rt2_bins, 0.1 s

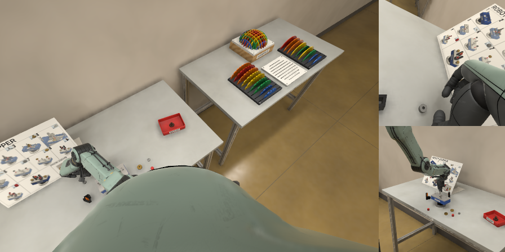R 459 513 52, -1 0 -100, 8 100 0, 17, tips 22 29 129, 23 79 131, 8 52 90, -13 48 80. Base. Camera 98 -10 988, 53 -8 -85, -15 -99 0

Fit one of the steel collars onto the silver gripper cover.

0 128 128 128 128 128 128 224 128 127 128 128 128 128 128 128 128 128 128 128 128 128 128
